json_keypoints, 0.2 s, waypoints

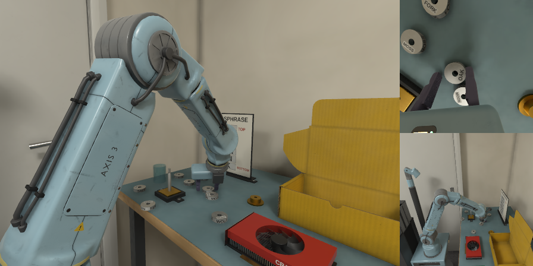R 553 128 868, 29 34 -89, 77 -64 1, 49. Base. Camera 74 -295 1125, 69 71 -12, 72 -69 1
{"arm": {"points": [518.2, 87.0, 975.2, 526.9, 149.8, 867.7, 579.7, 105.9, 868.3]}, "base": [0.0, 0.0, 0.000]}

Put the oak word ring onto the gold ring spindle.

{"arm": {"points": [518.4, 88.4, 973.2, 542.5, 138.5, 865.9, 564.6, 120.1, 866.2]}, "base": [0.0, -0.2, 0.000]}
